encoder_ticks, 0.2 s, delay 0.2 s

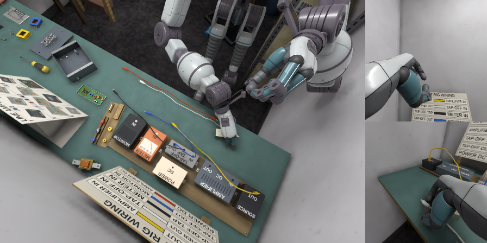R joints 38 16 -50 101 21 -56 47, 603 170 802, -7 44 -90, 96 28 6, 10, tips 24 37 133, 26 79 136, 9 55 93. L joints 50 29 -23 134 10 -64 62, 688 71 1310, 68 -51 -52, -69 -21 -69, 5, tips 24 -40 133, 27 -77 135, 8 -54 93. Torso joints 529. Base. Camera 908 -16 1650, -32 -9 -94, -33 94 3
2484,2231,1475,3199,2288,1409,2579,10,24,37,133,26,79,136,9,55,93,2618,2376,1784,3570,2163,1318,2751,5,24,-40,133,27,-77,135,8,-54,93,529,0,0,2048

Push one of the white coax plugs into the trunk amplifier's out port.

2482,2231,1473,3194,2285,1416,2580,10,24,37,133,26,80,136,9,55,93,2618,2377,1785,3569,2163,1319,2751,5,24,-39,134,26,-77,135,9,-54,93,529,0,0,2048
